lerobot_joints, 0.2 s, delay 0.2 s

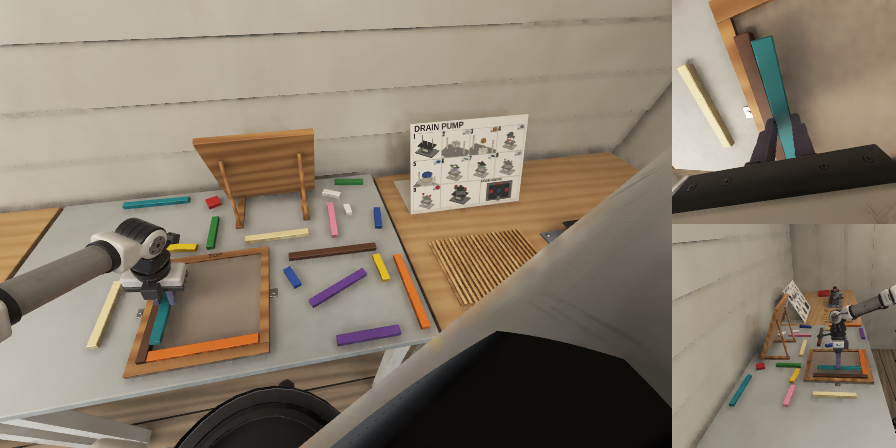R joints -58 105 113 108 95 69 154, 728 124 56, 10 21 -97, -40 -89 -23, 21. Torso joints 667. Base. Camera 236 -45 658, 57 -38 -73, -56 -83 0
{"j1.pos": -58.5, "j2.pos": 104.8, "j3.pos": 112.9, "j4.pos": 108.3, "j5.pos": 95.5, "j6.pos": 69.5, "j7.pos": 153.8, "grip.pos": 19, "t1.pos": 666.9, "forward.pos": 0.0, "left.pos": 0.0, "turn_left.pos": 0.0}

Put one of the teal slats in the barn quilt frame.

{"j1.pos": -58.6, "j2.pos": 103.2, "j3.pos": 114.9, "j4.pos": 108.0, "j5.pos": 97.8, "j6.pos": 67.9, "j7.pos": 153.4, "grip.pos": 11, "t1.pos": 666.9, "forward.pos": 0.1, "left.pos": 0.0, "turn_left.pos": 0.0}
